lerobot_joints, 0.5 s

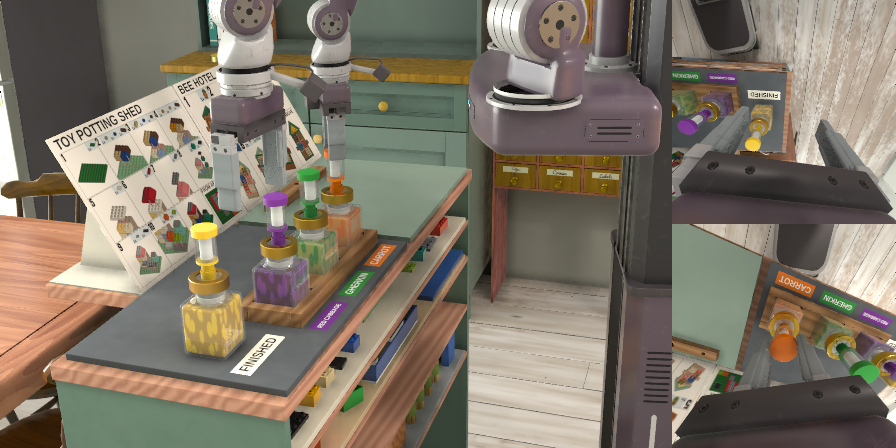R joints -19 18 44 95 0 24 0, 386 -78 1064, 0 0 -100, -33 95 0, 36. L joints 30 25 20 95 0 40 -50, 412 394 1155, 1 0 -100, 34 94 0, 94. Torso joints 903. Base. Camera 119 1490 1534, 16 -92 -36, -99 -15 -4
{"right_j1.pos": -18.7, "right_j2.pos": 17.9, "right_j3.pos": 44.0, "right_j4.pos": 94.6, "right_j5.pos": -0.3, "right_j6.pos": 23.6, "right_j7.pos": -0.1, "right_grip.pos": 39, "left_j1.pos": 30.2, "left_j2.pos": 24.5, "left_j3.pos": 19.7, "left_j4.pos": 94.8, "left_j5.pos": 0.4, "left_j6.pos": 40.5, "left_j7.pos": -50.3, "left_grip.pos": 100, "t1.pos": 903.3, "forward.pos": 0.0, "left.pos": 0.0, "turn_left.pos": 0.0}

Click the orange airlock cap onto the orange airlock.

{"right_j1.pos": -18.8, "right_j2.pos": 17.6, "right_j3.pos": 44.0, "right_j4.pos": 95.0, "right_j5.pos": -0.1, "right_j6.pos": 23.8, "right_j7.pos": -0.2, "right_grip.pos": 25, "left_j1.pos": 30.2, "left_j2.pos": 24.5, "left_j3.pos": 19.6, "left_j4.pos": 94.7, "left_j5.pos": 0.4, "left_j6.pos": 40.7, "left_j7.pos": -50.3, "left_grip.pos": 100, "t1.pos": 901.8, "forward.pos": -0.1, "left.pos": -0.1, "turn_left.pos": 0.0}
